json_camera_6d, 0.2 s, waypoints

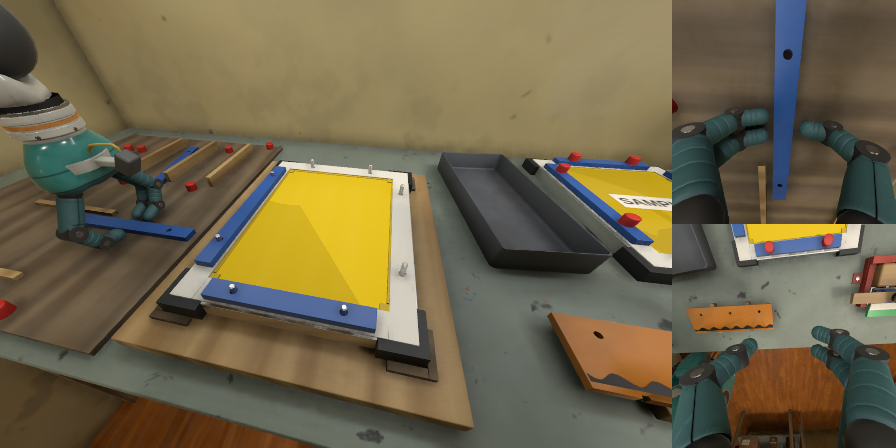R 464 -2 68, 0 75 66, 98 13 -15, 60, tips 0 -39 145, 12 38 146, -12 38 146. L -316 7 351, 0 74 68, -18 67 -72, 30, tips 0 24 130, 12 -23 131, -12 -23 131. Base. Head 12 41. Camera 247, 0 -75 -66
{"right": {"position": [0.464, -0.002, 0.068], "rotation": [0.194, -0.646, 0.738, 0.981, 0.126, -0.148], "gripper": 0.060, "thumb": [0.000, -0.039, 0.145], "index": [0.012, 0.038, 0.146], "middle": [-0.012, 0.038, 0.146]}, "left": {"position": [-0.316, 0.007, 0.351], "rotation": [0.983, 0.121, -0.139, -0.184, 0.667, -0.722], "gripper": 0.030, "thumb": [0.000, 0.024, 0.130], "index": [0.012, -0.023, 0.131], "middle": [-0.012, -0.023, 0.131]}, "base": [0.000, 0.000, 0.000], "head": [0.201, 0.722]}

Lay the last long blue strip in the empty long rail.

{"right": {"position": [0.464, -0.002, 0.068], "rotation": [0.194, -0.646, 0.738, 0.981, 0.126, -0.148], "gripper": 0.060, "thumb": [0.000, -0.039, 0.145], "index": [0.012, 0.038, 0.147], "middle": [-0.012, 0.038, 0.147]}, "left": {"position": [-0.315, 0.011, 0.355], "rotation": [0.983, 0.122, -0.139, -0.184, 0.667, -0.722], "gripper": 0.022, "thumb": [0.000, 0.021, 0.130], "index": [0.012, -0.018, 0.131], "middle": [-0.012, -0.019, 0.131]}, "base": [0.000, 0.000, 0.000], "head": [0.201, 0.721]}
